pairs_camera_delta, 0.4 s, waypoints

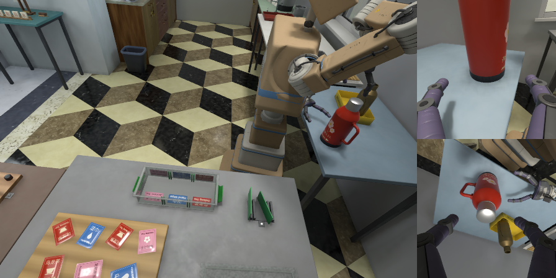R 613 -219 879, 24 61 75, -34 -67 66, 89, tips 0 -53 146, 0 53 147. L 621 -119 1180, 34 79 -50, -93 21 -29, 124, tips 0 71 146, 0 -70 147. Base. Camera 1552, 6 -71 -71

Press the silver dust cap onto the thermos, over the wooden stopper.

done
